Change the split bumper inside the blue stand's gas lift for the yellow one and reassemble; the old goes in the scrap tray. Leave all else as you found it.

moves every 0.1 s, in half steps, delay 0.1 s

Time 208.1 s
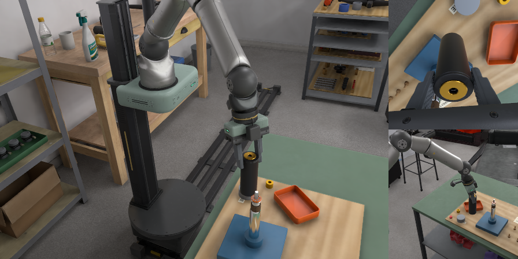C534 R530653433509598480592500540049e493545514

R498552509
R499552506
R499552504
R499546502
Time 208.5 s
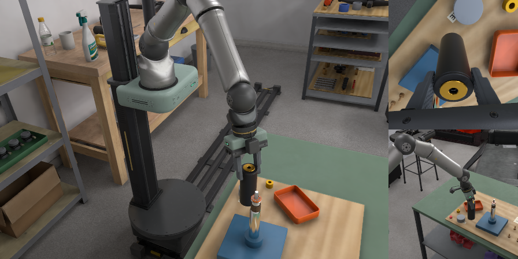C534 R530665435509598480592500540049e495550511

R498540500
R500528500
R500518502
R500506500
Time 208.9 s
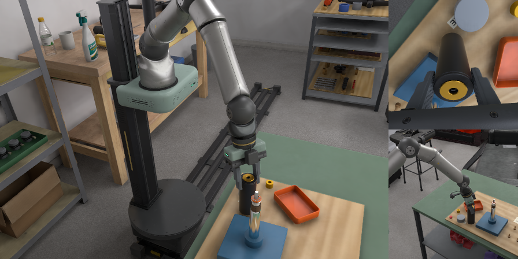C534 R530673435509598480592500540049e497554507

hold
hold
R500502500500500500517
hold
hold
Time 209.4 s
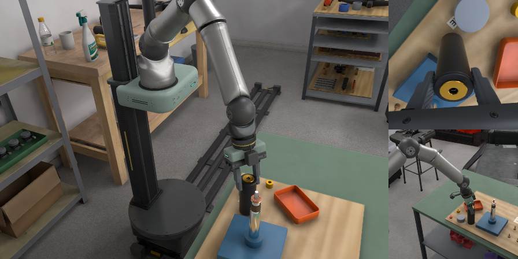C534 R530674435509598480592500540049e497555507

hold
R500494502
R500484502
R500468500
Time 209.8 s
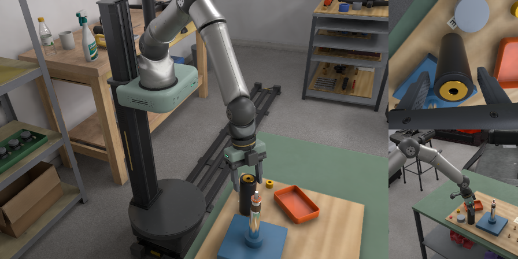C534 R530673435509598481592500540066e497555507

R500450500
R499434496
R499420488500500502500
R499418469502500501500
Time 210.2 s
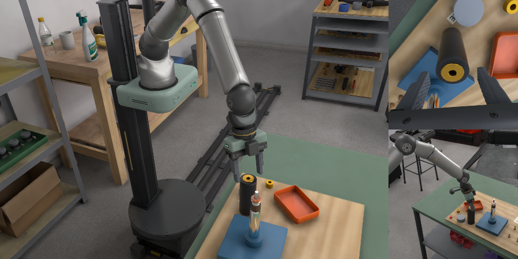C534 R530663435509598480592499540066e495549511

R500422449504500501500
R500436430504500501474
R499450418502500501500
R500468412502500501500
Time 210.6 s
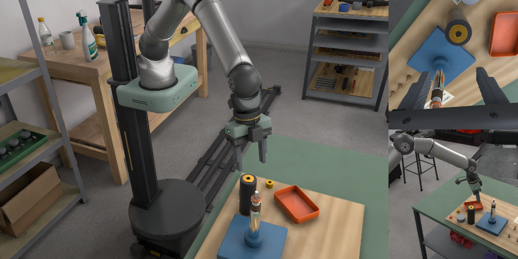C534 R530646424508598483592500540047e493549509

R499484408502500501500
R500504420502500501500
R500520440
R502534465500500500500
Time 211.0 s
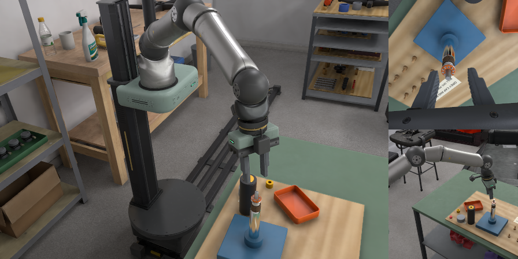C534 R529642406506599485592500540040e493566497

R501546485
R501548496500500500500
R500540500
R500526500
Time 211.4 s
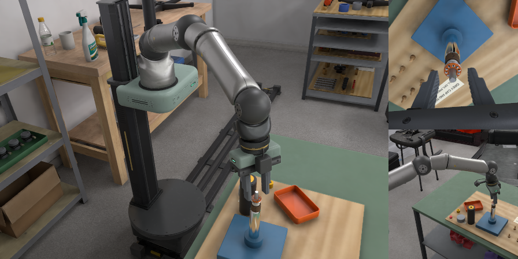C534 R530651401506599486592500540040e493576492

R500512500
hold
hold
R500498500500500500481
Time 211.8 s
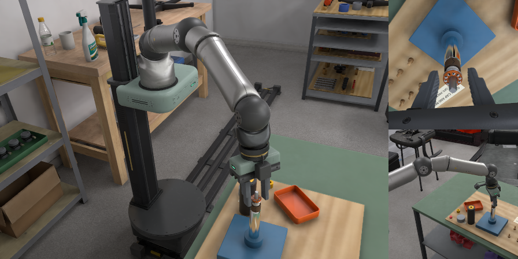C534 R529655401506599486592500540040e493577492

hold
R500500500
hold
hold
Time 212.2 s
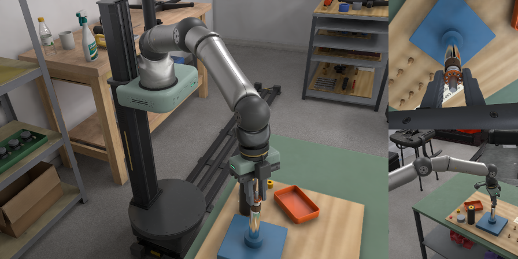C534 R529655401506599486592500540025e493577492

R500500500500500500494
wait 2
R500488500
R500472500
R500456500
R501450504
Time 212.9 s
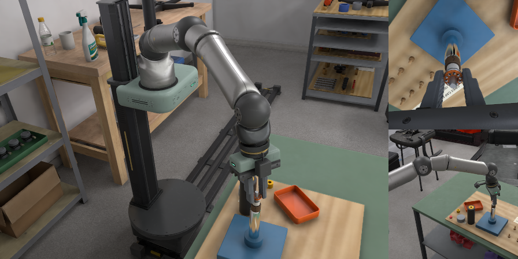C534 R529651401506599486592500540025e493575492

R503458520
R504472542
R507488572
R508500597
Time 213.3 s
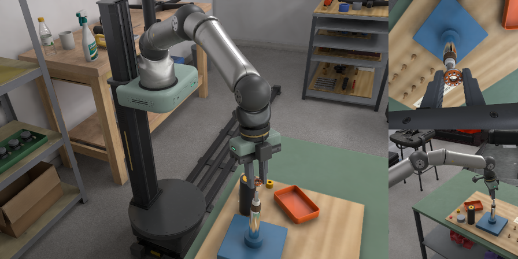C534 R530643405506599486592500540025e493567496

R509510607
R507520607
R507530607
R508536605
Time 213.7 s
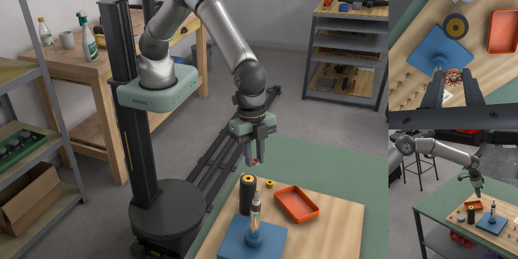C534 R532645428507599485592500540025e494548511

R509544601
R508552595
R506562589
R507570583
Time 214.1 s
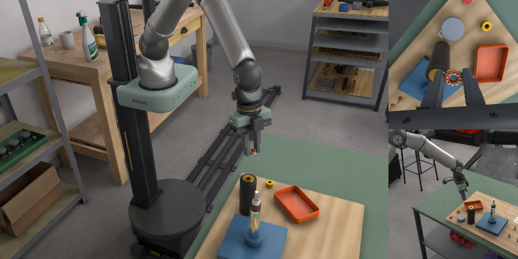C534 R534655450506599485592500540025e496541521

R507580572
R506588560
R504594542
R502590528
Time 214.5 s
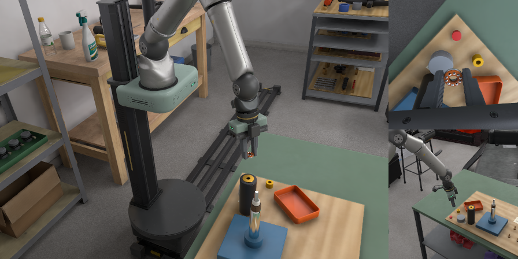C534 R535672466506599486592500540025e502544523

R501570514
R501542504
R500520500
hold
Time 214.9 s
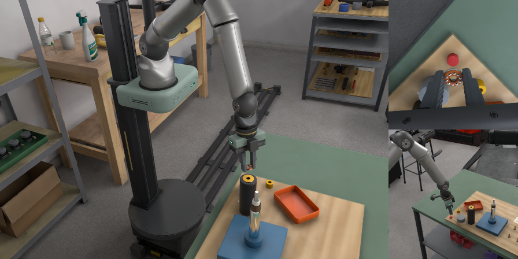C534 R535688470506599486592500540025e507552518

hold
hold
R500508500
R500518502
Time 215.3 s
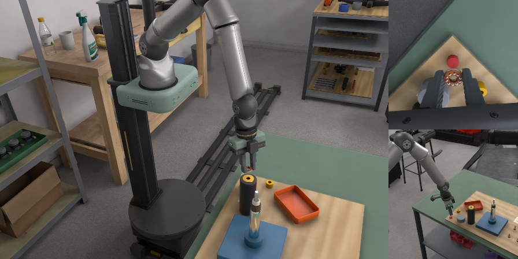C534 R535688470506599486592500540025e507552517

R500526502
R500530500
R500526498
R498520500
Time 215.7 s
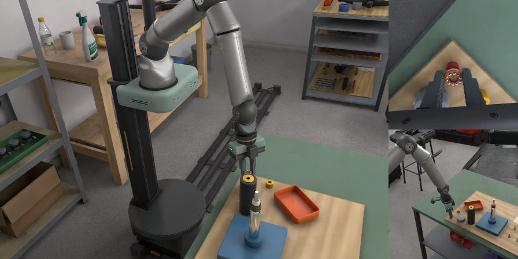C534 R535694470506599486592500540025e509556515

R500510500
R500504500500500500515
hold
hold
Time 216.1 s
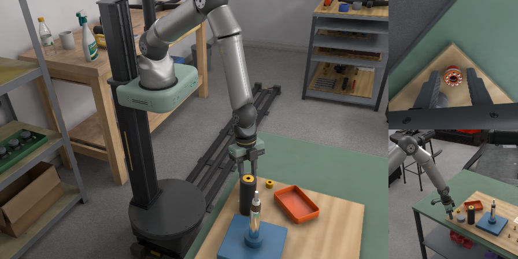C534 R535696470506599486592500540040e510558514

hold
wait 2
R500482500
R500460498
R499432494
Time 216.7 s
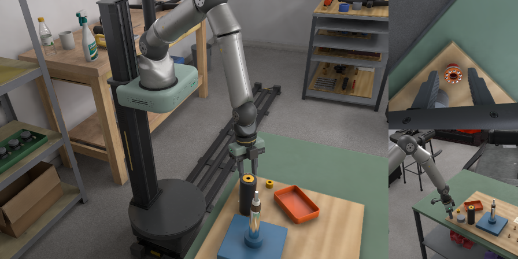C534 R535694470506599486592500540040e509557515

R500414490
R499406480
R496406466500500500493
R494412450
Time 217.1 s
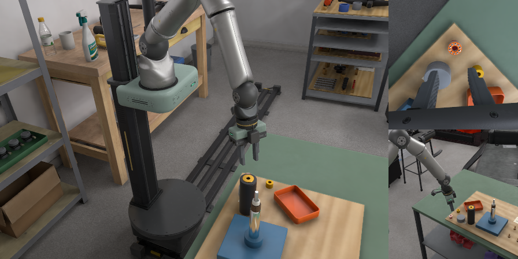C534 R535675467506599486592500540040e504546521

R496418439
R496428429
R494436421
R492442414
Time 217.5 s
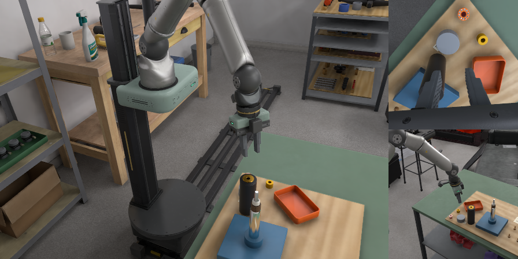C534 R534657452506599486592500540033e497541522

R492450412
R493460407
R494466403
R493472401
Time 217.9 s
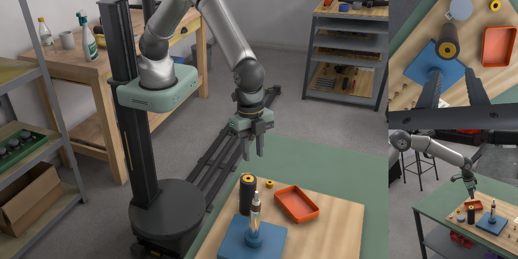C534 R532647432506599486592500540033e494545514

R491478401
R491488399
R494496403
R495508425
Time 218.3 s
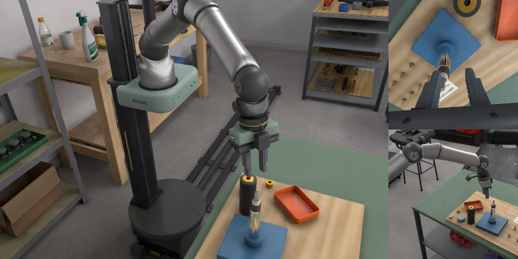C534 R530643410506599486592500540033e493559501

R496520449
R498536474
R502552491
R502552500
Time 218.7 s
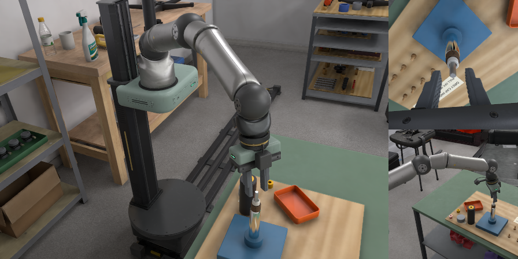C534 R529649401506599486592500540033e493575492

R500540500
R500524500
R500508500
hold
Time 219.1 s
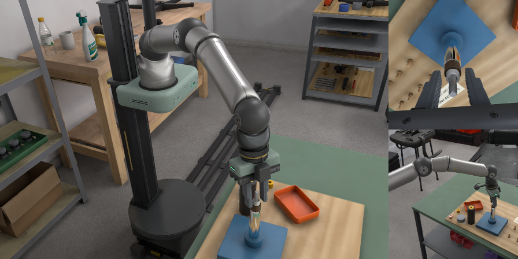C534 R529656401506599486592500540033e493578491

hold
R500500500500500500482
hold
hold
hold
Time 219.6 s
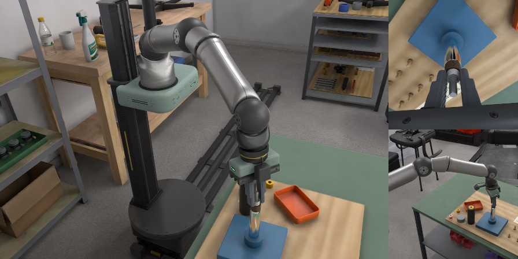C534 R529656401506599486592500540018e493578491

R500500500500500500496
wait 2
R500482500
R500462500
R500442500
R501438504
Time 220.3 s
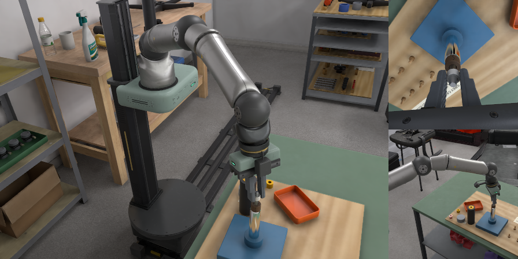C534 R529649401506599486592500540018e493575492

R507450519
R515470538
R525488562
R532502585
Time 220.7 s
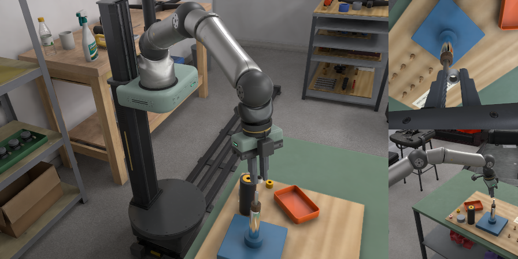C534 R532642407507599485592500540018e493568496

R535512597
R537522596
R536532592
R534538591
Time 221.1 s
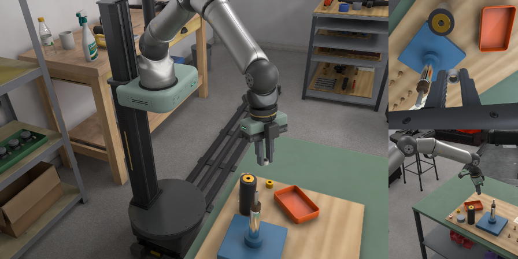C534 R540645427507599485592500540018e497553509

R533546587
R532554583
R528566576
R524574568
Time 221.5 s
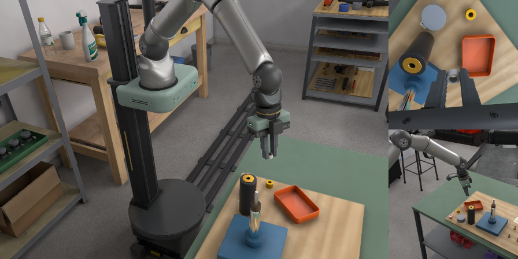C534 R547656446506599485592500540018e502548518

R522582559
R520588549
R514590534
R507586521
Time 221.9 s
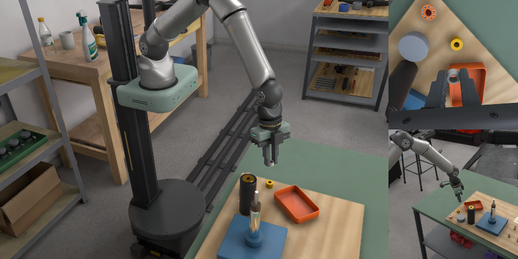C534 R551675458506599486592500540018e509552520

R502566510
R501540504
R500518500
hold
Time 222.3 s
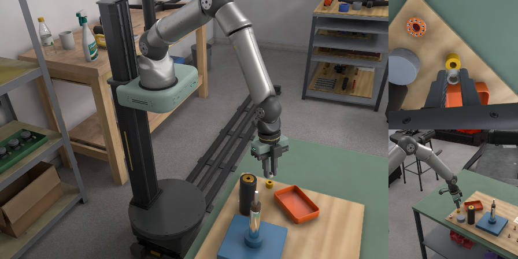C534 R552687460506599486592500540018e514560517

R500500500
hold
R500502500
R500514500
R500526500
R500526498
